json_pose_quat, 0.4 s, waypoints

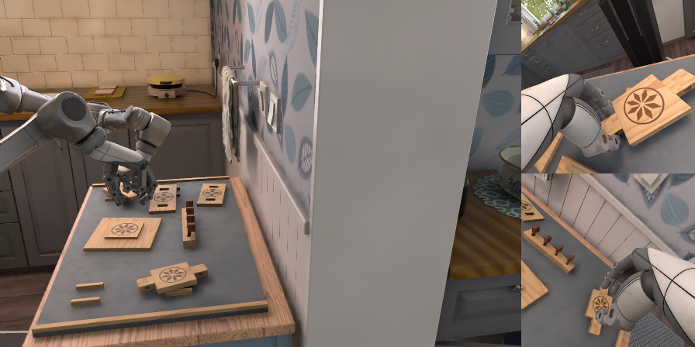R 640 -241 1035, 0 0 -100, 97 26 0, 34, tips 14 26 134, 25 75 135, 6 76 135, -11 43 72. L 528 174 858, 0 0 -100, 74 68 0, 28, tips 15 -26 134, 26 -70 135, 7 -71 135, -11 -44 71. Base. Camera 893 -1191 1467, 4 93 -37, 100 -4 0
{"right": {"position": [0.640, -0.241, 1.035], "rotation": [0.000, 0.607, 0.794, 0.000], "gripper": 0.034, "thumb": [0.014, 0.026, 0.134], "index": [0.025, 0.075, 0.135], "middle": [0.006, 0.076, 0.135], "ring": [-0.011, 0.043, 0.072]}, "left": {"position": [0.528, 0.174, 0.858], "rotation": [0.001, -0.402, -0.915, -0.002], "gripper": 0.028, "thumb": [0.015, -0.026, 0.134], "index": [0.026, -0.070, 0.135], "middle": [0.007, -0.071, 0.135], "ring": [-0.011, -0.044, 0.071]}, "base": [0.000, 0.000, 0.000]}

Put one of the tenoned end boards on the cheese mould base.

{"right": {"position": [0.640, -0.228, 1.040], "rotation": [0.018, 0.618, 0.786, 0.020], "thumb": [0.015, 0.025, 0.134], "index": [0.025, 0.076, 0.135], "ring": [-0.010, 0.043, 0.071]}, "left": {"position": [0.531, 0.172, 0.873], "rotation": [0.002, -0.386, -0.922, -0.002], "gripper": 0.009, "thumb": [0.018, -0.059, 0.124], "index": [0.024, -0.057, 0.131], "middle": [0.006, -0.055, 0.129], "ring": [-0.011, -0.044, 0.068]}}
